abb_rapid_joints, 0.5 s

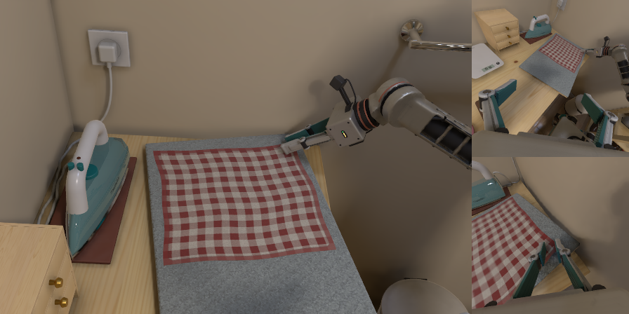R joints -14 26 32 117 50 -77 -153, 487 -626 44, 72 -26 -65, -34 -94 0, 23. L joints 73 44 -61 136 -130 77 13, 448 32 291, 34 -68 -65, -84 -52 11, 144. Torso joints 317. Camera 643 294 768, -2 -76 -64, -100 -2 6
T_ROB_R: MoveAbsJ [-13.8,26.1,32.5,117.3,50.1,-77.4,-152.5], vmax, fine, tool0;
T_ROB_R: g_MoveTo 22.9;
T_ROB_L: MoveAbsJ [72.6,44.3,-60.9,135.9,-129.8,77.3,12.6], vmax, fine, tool0;
T_ROB_L: g_MoveTo 144.0;
Set_torso [317.4];

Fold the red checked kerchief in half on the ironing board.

T_ROB_R: MoveAbsJ [-13.1,25.1,31.9,117.1,49.5,-77.9,-152.7], vmax, fine, tool0;
T_ROB_R: g_MoveTo 6.1;
T_ROB_L: MoveAbsJ [72.6,44.2,-61.0,135.8,-129.9,77.3,12.6], vmax, fine, tool0;
